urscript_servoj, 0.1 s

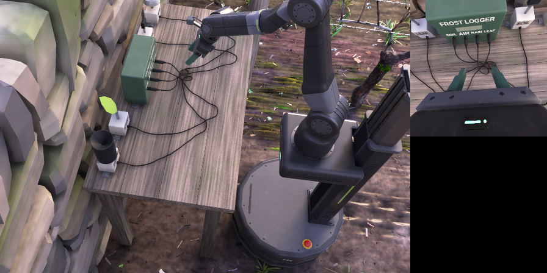R joints 23 31 90 19 33 145, 563 -234 184, 49 -1 -87, -2 -100 0, 61. Torso joints 470. Base. Camera 444 813 1334, 2 -52 -86, -99 -11 5
servoj([0.3973, 0.5420, 1.5637, 0.3337, 0.5828, 2.5315])
rq_move(113)
set_torso([0.470])
set_base([0.000, 0.000, 0.0000])

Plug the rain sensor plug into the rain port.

halt
